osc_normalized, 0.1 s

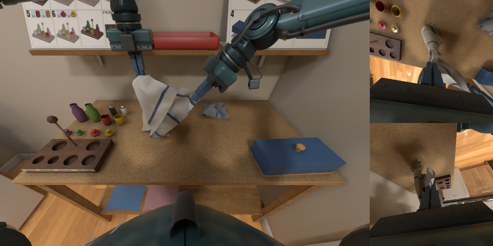R 451 -33 323, 10 60 -79, -99 10 -4, 2. L 524 147 362, 0 0 -100, 3 -100 0, 3. Base. Head 0 41. Camera 113 0 511, 75 0 -66, 0 -100 0

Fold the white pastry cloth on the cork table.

[-0.003, -0.006, 0.022, -0.052, -0.011, 0.062, 1.00, -0.010, 0.017, -0.033, 0.000, -0.001, -0.051, 1.00, 0.000, 0.000, 0.000, 0.000, 0.000]
